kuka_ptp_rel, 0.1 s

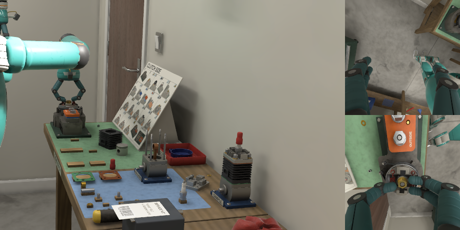R joints 95 11 -68 65 84 -93 -88, 463 106 108, 1 0 -100, -94 35 -1, 22, tips 0 -20 130, 12 19 131, -12 19 131. L joints 20 124 1 112 -53 91 -65, 308 407 302, 0 0 -100, 0 -100 0, 126, tips 0 75 145, 12 -74 147, -12 -74 147. Torso joints 486. Base. Camera -516 -1712 544, 63 75 -22, 77 -63 6

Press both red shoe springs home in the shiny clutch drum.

R: PTP_REL {A1 0.70, A2 0.21, A3 0.01, A4 0.02, A5 0.72, A6 -0.28, A7 0.08}
R: GRIP(23.7)
R: SET_thumb({thumb_x 0.0, thumb_y -1.7, thumb_z 0.6})
R: SET_index({index_x 0.0, index_y 1.5, index_z 0.6})
R: SET_middle({middle_x 0.0, middle_y 2.1, middle_z -0.3})
